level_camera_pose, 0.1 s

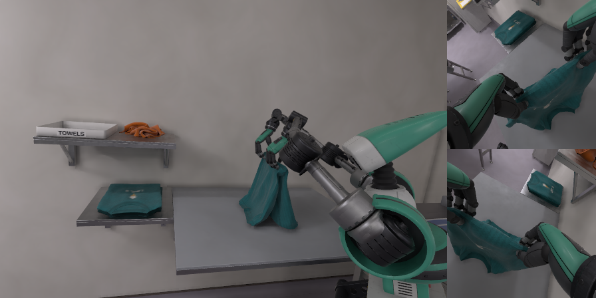R 243 248 1218, 31 94 -15, -95 29 -16, 3, tips 14 41 123, 18 59 125, 4 60 125, -12 57 120, -27 55 109. L 263 252 1064, 26 95 18, 96 -27 1, 3, tips 18 -40 123, 20 -60 126, 5 -57 125, -12 -53 122, -28 -53 110. Base. Camera 1354, 2 19 98, 100 -9 0
R561562555531594485405529484003t500500500i500500500m500500500r500500500l500500500 L566563516526595518596473501003t500500500i500500500m500500500r500500500l500500500 B500500500

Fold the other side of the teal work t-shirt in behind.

R561557554528595484404526489000t505528485i501481493m501492497r501500500l500501500 L565558516524596517597476497000t502472486i500520492m500509496r500501500
